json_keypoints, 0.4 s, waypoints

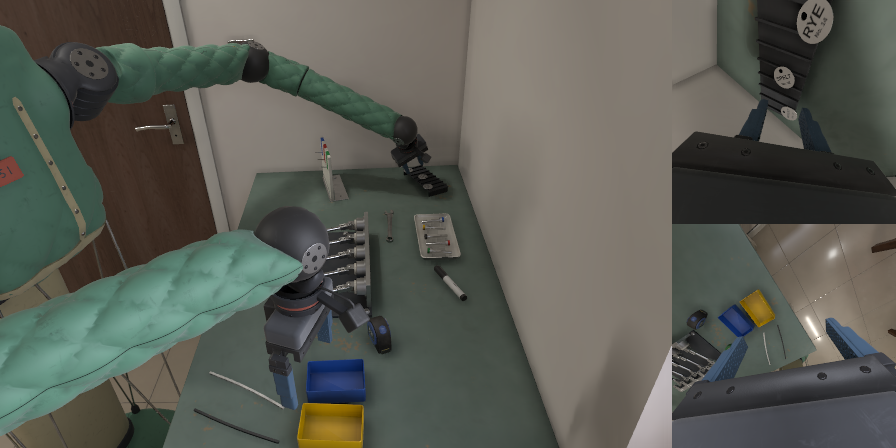R 764 -123 333, 0 0 -100, 0 -100 0, 110. L 636 984 67, 4 54 -84, -71 -58 -40, 44. Base. Camera 1007 -537 883, -34 76 -56, 93 37 -6
{"right": {"points": [764.0, -123.3, 453.0, 763.8, -58.2, 333.0, 763.8, -188.2, 332.9]}, "left": {"points": [631.6, 919.5, 168.4, 613.5, 965.5, 54.4, 659.3, 1002.5, 80.1]}, "base": [0.0, 0.0, 0.000]}

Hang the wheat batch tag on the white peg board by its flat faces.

{"right": {"points": [764.1, -123.2, 452.7, 764.0, -58.1, 332.7, 764.0, -188.1, 332.6]}, "left": {"points": [545.3, 918.6, 145.4, 582.5, 975.3, 41.3, 615.8, 1003.5, 88.4]}, "base": [0.0, 0.1, 0.000]}
